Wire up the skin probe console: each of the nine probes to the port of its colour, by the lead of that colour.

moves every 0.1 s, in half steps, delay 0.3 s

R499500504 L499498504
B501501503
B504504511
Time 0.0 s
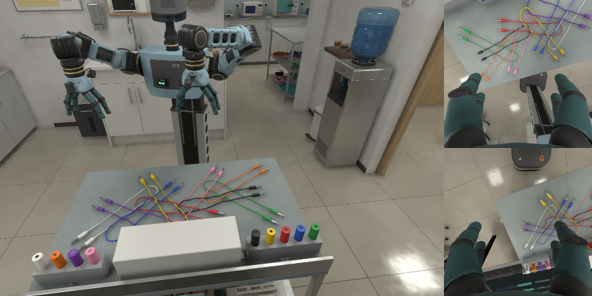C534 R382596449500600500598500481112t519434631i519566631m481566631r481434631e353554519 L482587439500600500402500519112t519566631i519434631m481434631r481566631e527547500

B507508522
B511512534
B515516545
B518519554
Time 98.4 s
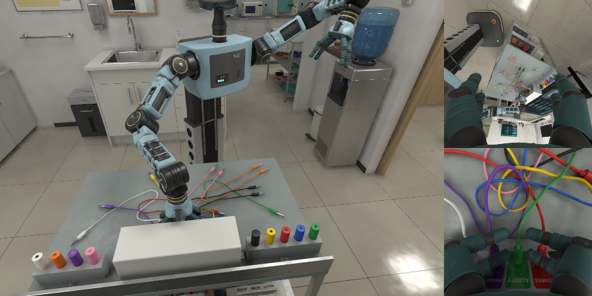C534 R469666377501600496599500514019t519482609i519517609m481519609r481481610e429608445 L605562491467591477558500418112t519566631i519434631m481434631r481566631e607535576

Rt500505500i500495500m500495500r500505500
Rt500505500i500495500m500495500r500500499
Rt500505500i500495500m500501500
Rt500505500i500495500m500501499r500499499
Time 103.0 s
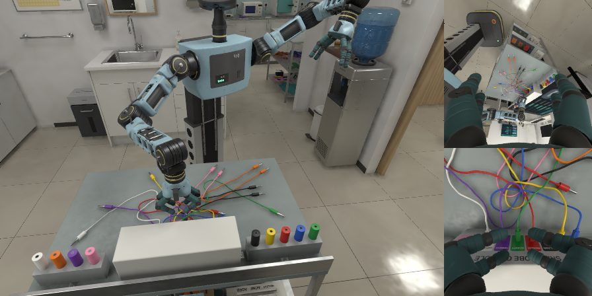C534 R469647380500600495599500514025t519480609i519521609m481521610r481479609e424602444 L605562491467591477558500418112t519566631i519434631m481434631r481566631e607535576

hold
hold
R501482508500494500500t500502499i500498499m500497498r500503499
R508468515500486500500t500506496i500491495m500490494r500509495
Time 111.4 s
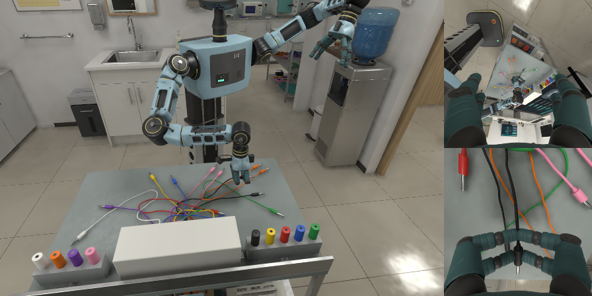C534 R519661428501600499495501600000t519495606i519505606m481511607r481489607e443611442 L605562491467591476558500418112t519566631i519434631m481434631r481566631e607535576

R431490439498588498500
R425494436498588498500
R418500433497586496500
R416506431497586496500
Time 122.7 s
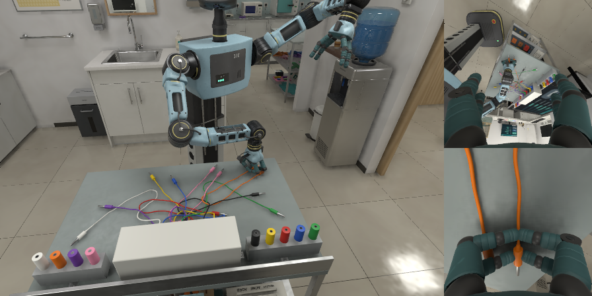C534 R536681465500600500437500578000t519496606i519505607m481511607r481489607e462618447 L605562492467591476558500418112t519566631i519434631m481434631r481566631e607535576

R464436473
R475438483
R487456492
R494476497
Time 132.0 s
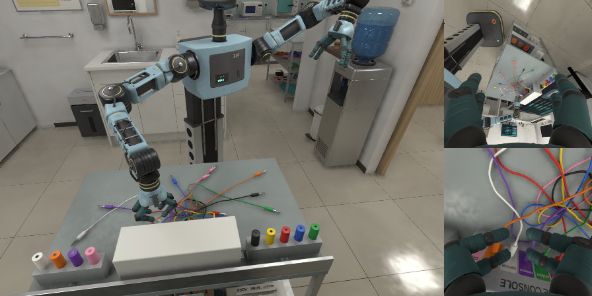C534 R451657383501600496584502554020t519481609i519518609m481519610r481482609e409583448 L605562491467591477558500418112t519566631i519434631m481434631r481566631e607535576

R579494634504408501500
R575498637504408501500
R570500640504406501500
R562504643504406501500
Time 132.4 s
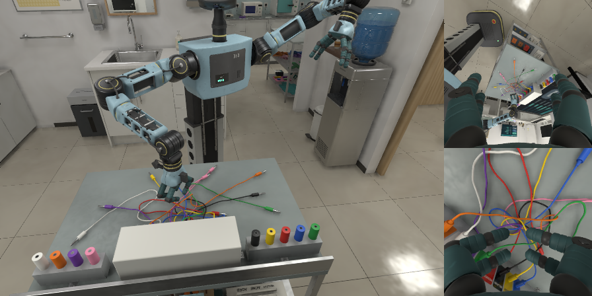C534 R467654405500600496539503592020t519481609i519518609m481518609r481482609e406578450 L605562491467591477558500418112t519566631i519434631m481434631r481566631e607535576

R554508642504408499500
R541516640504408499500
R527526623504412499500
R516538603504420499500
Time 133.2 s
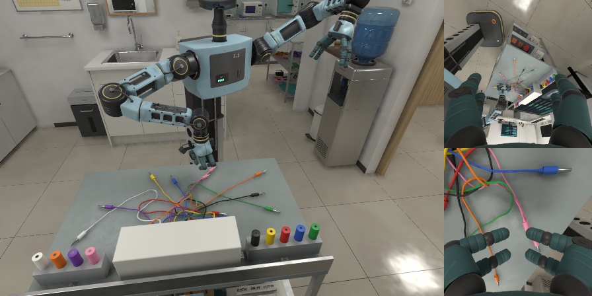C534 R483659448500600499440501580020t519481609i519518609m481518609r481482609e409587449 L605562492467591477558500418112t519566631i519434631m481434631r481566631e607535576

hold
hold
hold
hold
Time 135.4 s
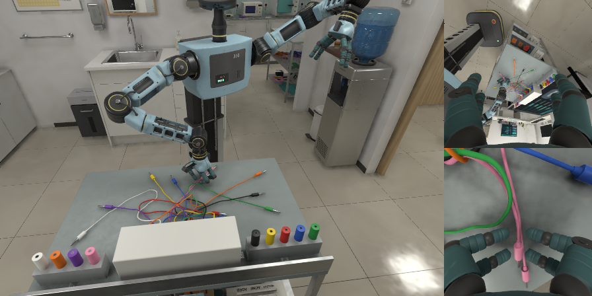C534 R480679447500600500425500566020t519481609i519518609m481518609r481482609e410593450 L605562491467591477558500418112t519566631i519434631m481434631r481566631e607535576

hold
Rt500505501i500495501m500496501r500504501
hold
Rm500496501r500504501
Rt500505500i500495500m500495500r500505500
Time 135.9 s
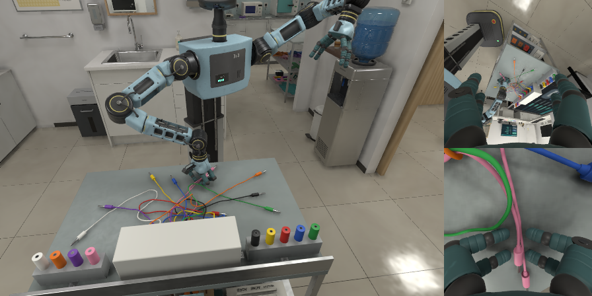C534 R480681447500600500425500566020t519482609i519518609m481518609r481482609e410593450 L605562492467591476558500418112t519566631i519434631m481434631r481566631e607535576

Rt500505500i500495500m500495500r500499500
Rt500505500i500495500r500499500
Rt500505500i500495500m500501500
Rt500505500i500495500
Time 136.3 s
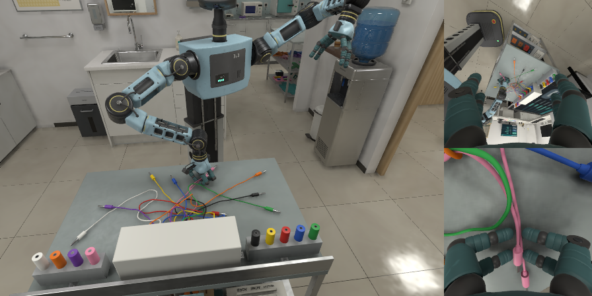C534 R480680447500600500425500566009t519487609i519513609m481514609r481486609e410593450 L605562492467591476558500418112t519566631i519434631m481434631r481566631e607535575

Rt500505500i500495500
Rt500503500i500498500
Rt500506495i500490492m500489493r500511493
Rt500512488i500481481m500479483r500520483
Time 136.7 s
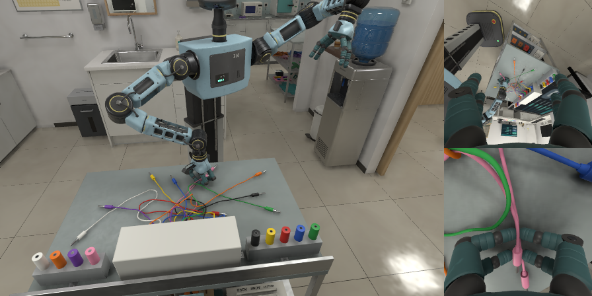C534 R480681447500600500425500566000t519493609i519508609m481513608r481485608e410594450 L605562492467591476558500418112t519566631i519434631m481434631r481566631e607535575

Rt500516482i500476472m500475474r500524475
Rt500516484
R498500498t500515485i500477475m500477476r500522477
R491498491
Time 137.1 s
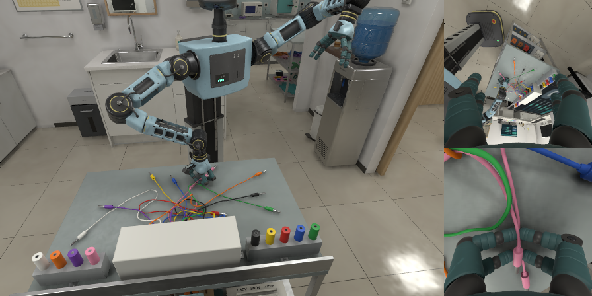C534 R480681447500600499425500566000t519495608i519507608m481511608r481488607e411594450 L605562492467591476558500418112t519566631i519434631m481434631r481566631e607535575

R481492480
R471472468
R465448462
R470434470
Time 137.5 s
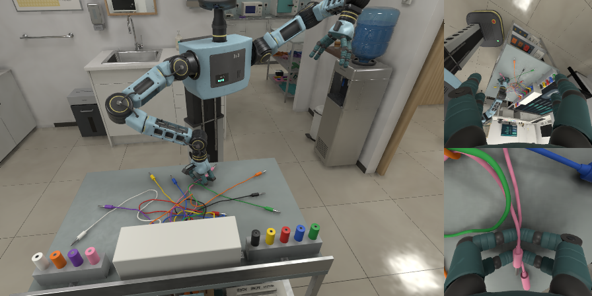C534 R479681447500600500425500566000t519495607i519506608m481510607r481488607e410593450 L605562491467591476558500418112t519566631i519434631m481434631r481566631e607535575

R479436481
R491456491
hold
R498492500
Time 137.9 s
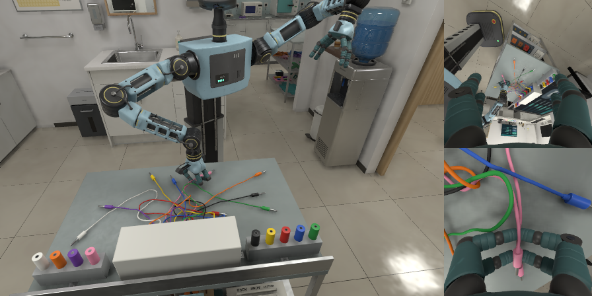C534 R474674441500600500425500566000t519495607i519506608m481510607r481488607e407585450 L605562491467591477558500418112t519566631i519434631m481434631r481566631e607535576

hold
hold
hold
hold
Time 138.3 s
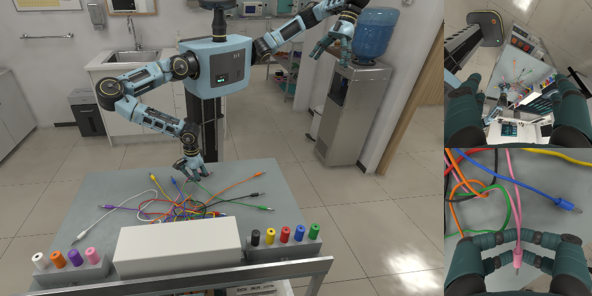C534 R473669439500600500425500566000t519495607i519506608m481510607r481488607e405580451 L605562491467591477558500418112t519566631i519434631m481434631r481566631e607535576

R500482500500504500500
R500468498500514500500
R496460484500536498500
R492466469500558498500
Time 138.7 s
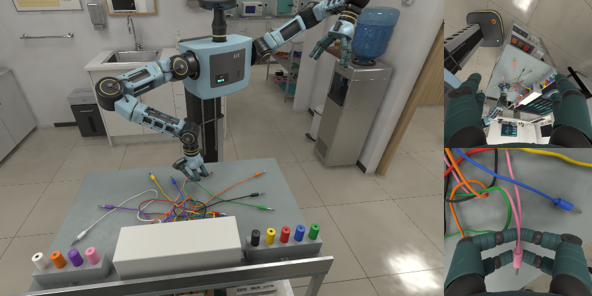C534 R473669440500600500425500566000t519495607i519506608m481510607r481488607e405580451 L605562491467591477558500418112t519566631i519434631m481434631r481566631e607535576

R487474449498576500500
R483482434498584500500
R477486424498588500500
R470488417498588498500
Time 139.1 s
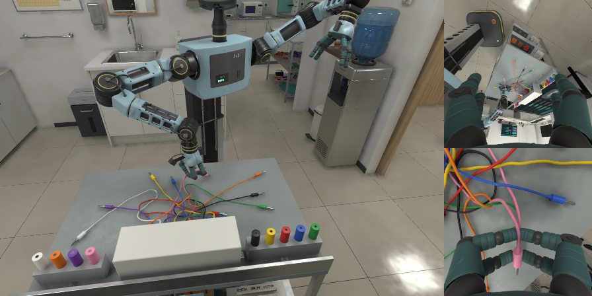C534 R472662435500600499447501585000t519495607i519506608m481510607r481488607e404576452 L605562491467591476558500418112t519566631i519434631m481434631r481566631e607535576

R464490414498590498500
R458490413498590498500
R454492413498590498500
R448492416498588498500
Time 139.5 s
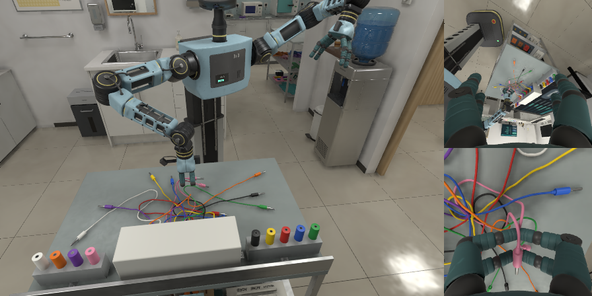C534 R468660421500600499496501600000t519495607i519506608m481510607r481488607e404574452 L605562491467591477558500418112t519566631i519434631m481434631r481566631e607535576

R438494418498588498500
R431494423496588499500
R421496428495590497500
R412498435495590497500
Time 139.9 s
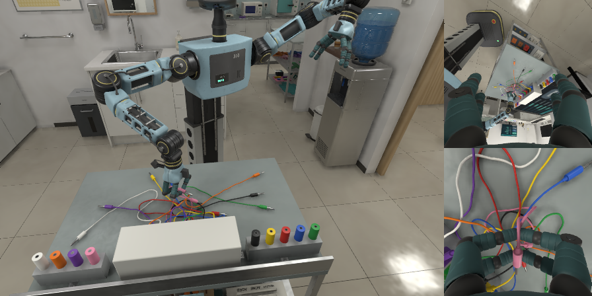C534 R459659406501600498547501588000t519495607i519506608m481510607r481488607e404574452 L605562491467591476558500418112t519566631i519434631m481434631r481566631e607535576

R402504445495590497500
R398510451495586497500
R413526455497576496500
R435538456498562498500
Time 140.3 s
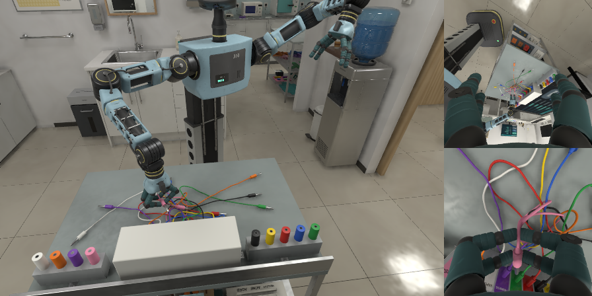C534 R447659395501600496582501557000t519495607i519506608m481510607r481488607e404573452 L605562491467591476558500418112t519566631i519434631m481434631r481566631e607535576

R464542461498538498500
R485536468498518500500
R497522480
hold
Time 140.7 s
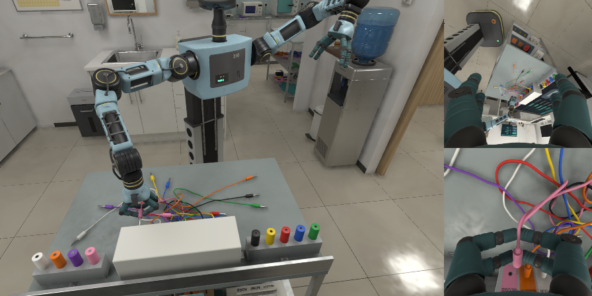C534 R434664387502600495598499517000t519495607i519506608m481510607r481488607e404573452 L605562491467591476558500418112t519566631i519434631m481434631r481566631e607535576

hold
R500498502
hold
hold
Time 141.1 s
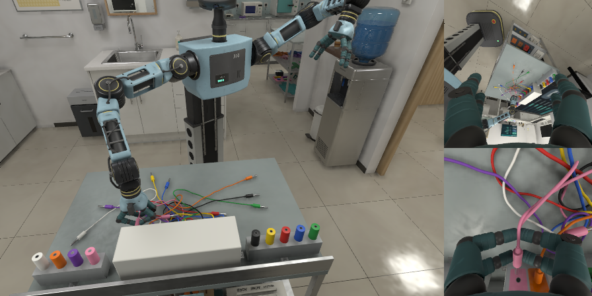C534 R433668383501600494599499513000t519495607i519506608m481510607r481488607e406579450 L605562491467591477558500418112t519566631i519434631m481434631r481566631e607535576

R501502492490496499500
R502506484484490498500
R501506480484490498500
R501504480
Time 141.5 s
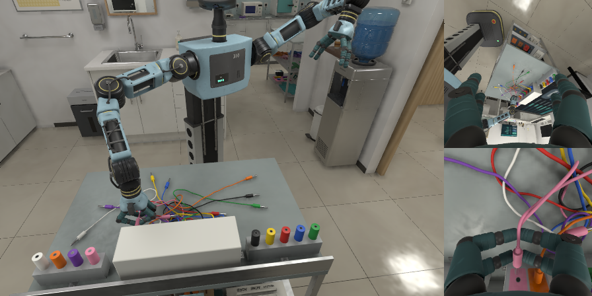C534 R433668383501600493599500513000t519495607i519506608m481510607r481488607e406579450 L605562491467591477558500418112t519566631i519434631m481434631r481566631e607535576

R502500482
R502498484
R504498483
R502498486
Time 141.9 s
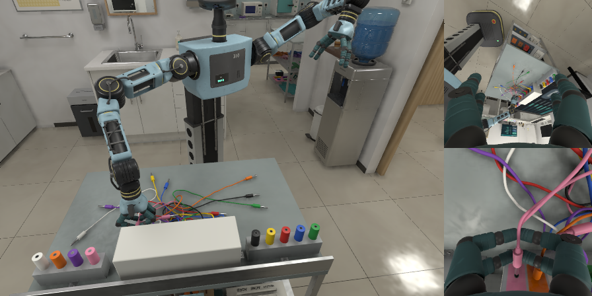C534 R433669380502599486598500517000t519495607i519506608m481510607r481488607e406579450 L605562491467591477558500418112t519566631i519434631m481434631r481566631e607535576

hold
hold
R500498500
hold
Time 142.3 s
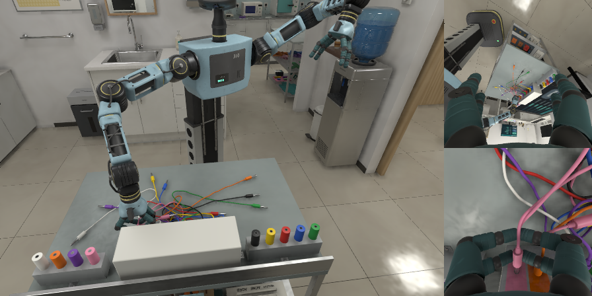C534 R433669376503599486598500518000t519495607i519506608m481510607r481488607e407582449 L605562491467591477558500418112t519566631i519434631m481434631r481566631e607535576

hold
hold
hold
hold
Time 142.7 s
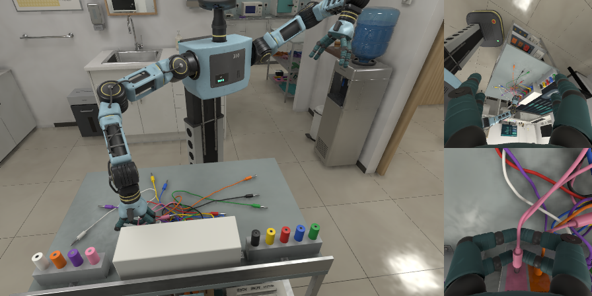C534 R433669376503599486598500518000t519495607i519506608m481510607r481488607e408583449 L605562491467591477558500418112t519566631i519434631m481434631r481566631e607535576

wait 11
R501498494
R502498488
R503498479
R503498477
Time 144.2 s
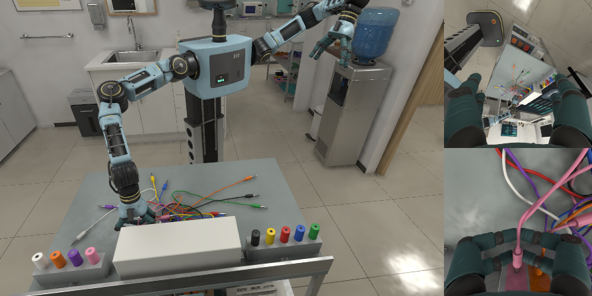C534 R434669376503599486598500518000t519495607i519506608m481510607r481488607e408583449 L605562491467591477558500418112t519566631i519434631m481434631r481566631e607535576

R504500471m500478477
R506500467
R505502463
R505502461
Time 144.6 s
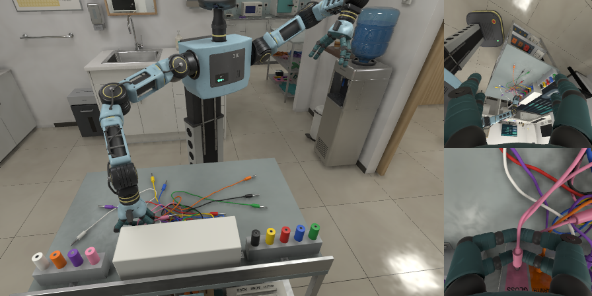C534 R433669374503599486598500518000t519495607i519506608m481510607r481488607e409585448 L605562492467591476558500418112t519566631i519434631m481434631r481566631e607535575

hold
hold
hold
R504506483502502502500
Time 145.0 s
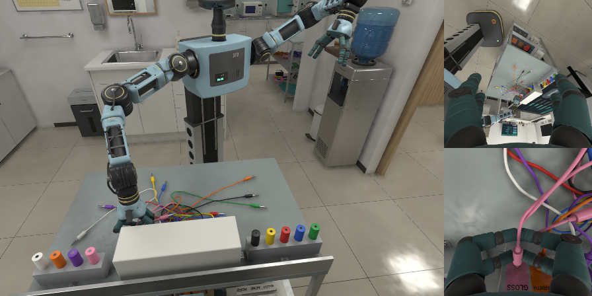C534 R434668373504599485598499519000t519495607i519506608m481510607r481488607e411587448 L605562494467591476558499418112t519566631i519434631m481434631r481566631e607535575

hold
hold
hold
R504504483
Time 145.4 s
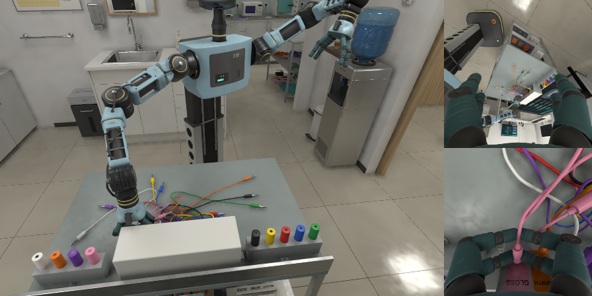C534 R434668371504599484598499518000t519495608i519506608m481510606r481488607e412588447 L605562493467591476558500418112t519566631i519434631m481434631r481566631e607535575

R503504481
hold
hold
hold
R501506490t500513487i500480478m500480481r500521480
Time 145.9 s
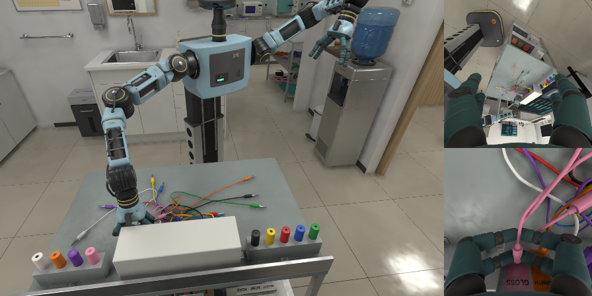C534 R434668370504599485598499517000t519495608i519506608m481510606r481488607e412588447 L605562493467591476558499418112t519566631i519434631m481434631r481566631e607535575

R501506496t500504494i500490489m500489491r500512490
R502506498t500492500i500506499m500502500r500499499
Rt500487502i500512502m500508503r500494502
Rt500487502i500514502m500509503r500494502
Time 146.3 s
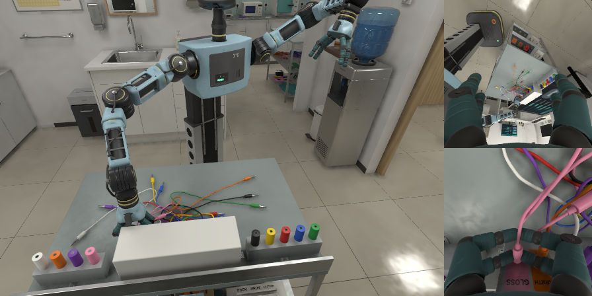C534 R434668370504599484598499517000t519495608i519506608m481510606r481488607e412588447 L605562493467591476558500418112t519566631i519434631m481434631r481566631e607535575

R502502498t500492502i500513502m500509504r500494502
R502484502t500498500i500509501m500509505r500497501
R503464506i500506500m500509505r500499500
R502436514m500508505r500501500
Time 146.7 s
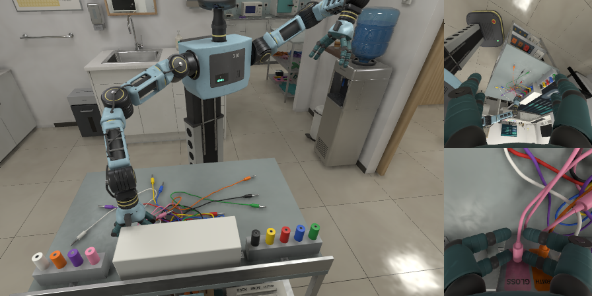C534 R434668370504599485599499517017t519482609i519516609m481513605r481483609e411587447 L605562492467591476558500418112t519566631i519434631m481434631r481566631e607535575

R497416523i500501500m500501501
R496420527i500497500m500497499
R497434523i500495500
R498460514
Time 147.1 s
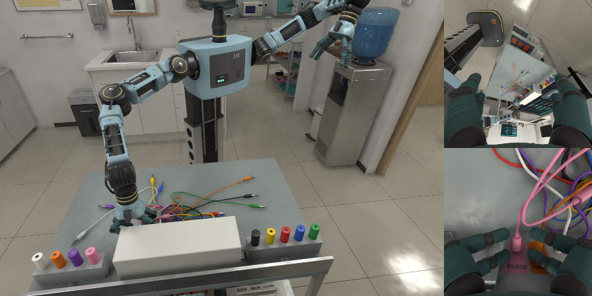C534 R434662370503599485598500517025t519482609i519523609m481522611r481481609e410585447 L605562491467591477558500418112t519566631i519434631m481434631r481566631e607535575

Rm500498499
hold
hold
hold
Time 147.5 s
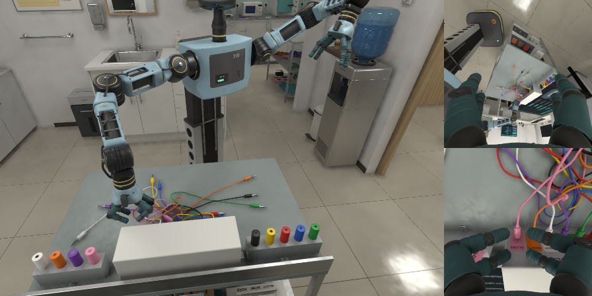C534 R434652374502599485599500517021t519482609i519519609m481519609r481482609e406576450 L605562491467591477558500418112t519566631i519434631m481434631r481566631e607535576

hold
R501498504
hold
R503498504
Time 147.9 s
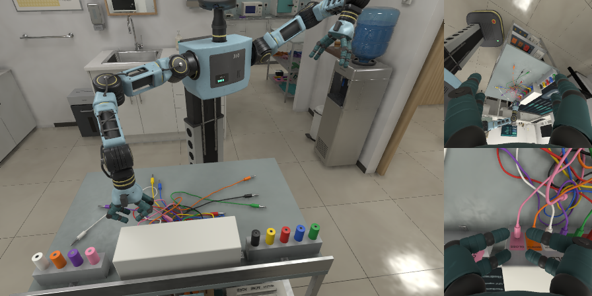C534 R434652373503599486599500517020t519482609i519518609m481518609r481482609e406576450 L605562491467591477558500418112t519566631i519434631m481434631r481566631e607535576

hold
hold
hold
R500516502504502499500
R498534500508504501500
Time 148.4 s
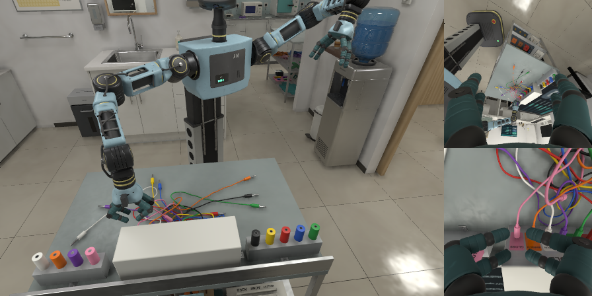C534 R434651374503599486599500517020t519482609i519518609m481518609r481482609e406576450 L605562491467591477558500418112t519566631i519434631m481434631r481566631e607535576

R498552498512506502500
R499560496512508502500
R500558498
R500550500504504501500
R500536500
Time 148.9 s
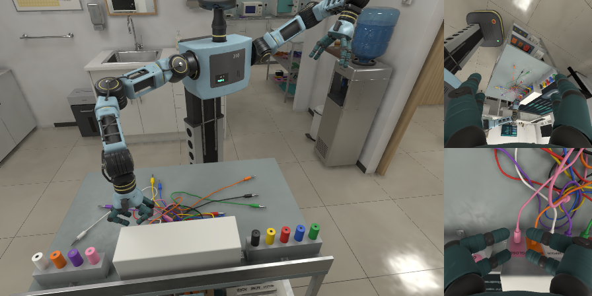C534 R434656373502599490599500515020t519482609i519518609m481518609r481482609e408580449 L605562491467591476558500418112t519566631i519434631m481434631r481566631e607535576

R500524502
R500514502
hold
hold
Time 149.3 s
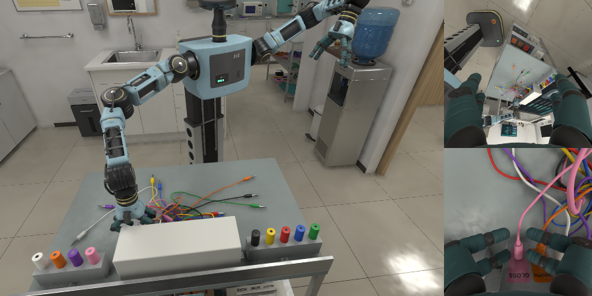C534 R434665373501600494599500513020t519482609i519518609m481518609r481482609e412587446 L605562491467591477558500418112t519566631i519434631m481434631r481566631e607535576

hold
Rt500505500i500495500m500496501r500505500
hold
Ri500495500m500496501r500505500
Rt500505500i500495500m500496500r500505500
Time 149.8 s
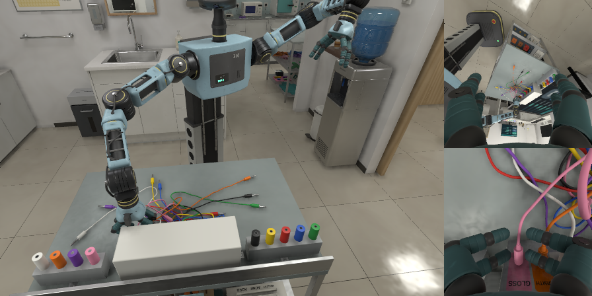C534 R434667373501600494599500512020t519482609i519518609m481518608r481482609e413588446 L605562491467591477558500418112t519566631i519434631m481434631r481566631e607535576

Rt500505500i500495500m500501500r500505500
Rt500505500i500495500r500499500
Rt500505500i500495500m500501500r500499499
Rt500505500i500495500
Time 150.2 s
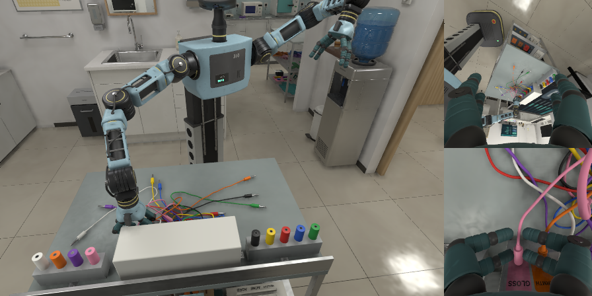C534 R434667373501600494599500512008t519488609i519512609m481514609r481487609e413588446 L605562491467591477558500418112t519566631i519434631m481434631r481566631e607535576

Rt500505500i500495500
Rt500503497i500494496m500495498r500505497
Rt500510490i500483485m500484489r500516488
Rt500516482i500476473m500477478r500523477
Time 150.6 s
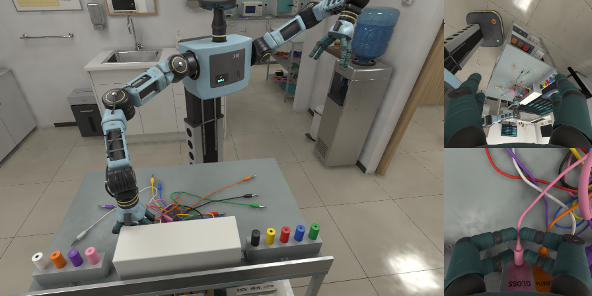C534 R434667373501600494599500512000t519492610i519509610m481515608r481486609e413588446 L605562491467591477558500418112t519566631i519434631m481434631r481566631e607535576

R500498502t500518481i500476470m500477475r500524475
Rt500517483i500477472r500522476
Rt500514486i500479476m500478477r500522477
hold
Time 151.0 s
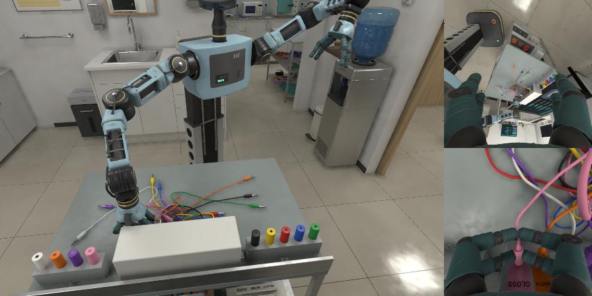C534 R434667373501600494599500512000t519495606i519505607m481511607r481490607e413588446 L605562491467591477558500418112t519566631i519434631m481434631r481566631e607535576

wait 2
R500498500
R502498498
R501498494
R503498490
R502500488
R502500486t500514487i500479477m500478478r500521478
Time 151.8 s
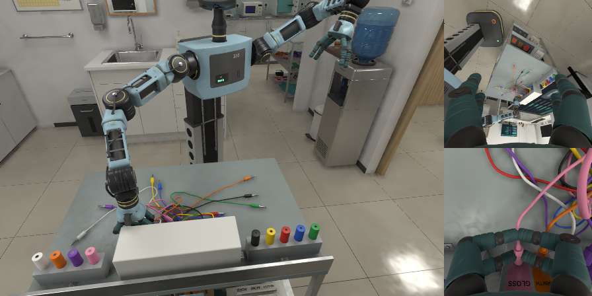C534 R434667372501600494599500512000t519495606i519505607m481511607r481490607e413589446 L605562492467591476558500418112t519566631i519434631m481434631r481566631e607535576

R502500486t500513489i500481480m500481482r500520481
Rt500511491i500483483m500483485r500518484
Rt500510492i500485486m500485487r500516487
Rt500509494i500487489m500487490r500514490
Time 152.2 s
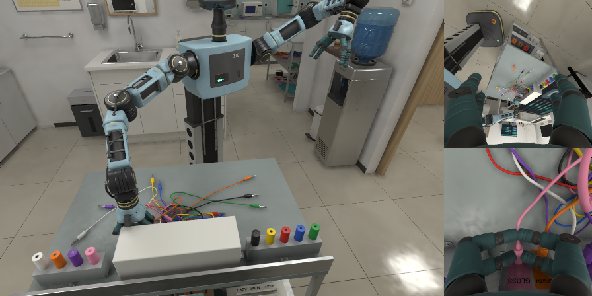C534 R434667371501600493599500512000t519495606i519505607m481511607r481491607e414590445 L605562492467591476558500418112t519566631i519434631m481434631r481566631e607535575

Rt500507495i500489491m500489492r500511492
Rt500505497i500491493m500492495r500509494
Ri500493494m500493496r500508495
R502502498t500501498i500497496m500496498r500504497
R500502502t500493501i500505500m500502501r500497500
Rt500488501i500511500m500507502r500493501
Rt500488501i500511500m500507502r500493501
